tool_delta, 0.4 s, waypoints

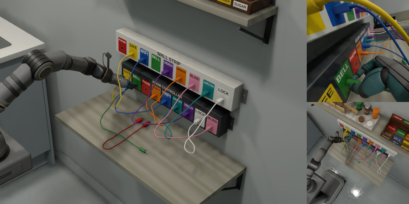R -55 999 1641, 59 56 58, 66 8 -75, 1, tips 12 30 103, 16 49 105, 5 38 53. Base. Camera 1139, 2 55 83, 100 -3 0

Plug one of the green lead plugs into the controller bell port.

R499501498501500500501t500499500i500501500m500500500 B500500500
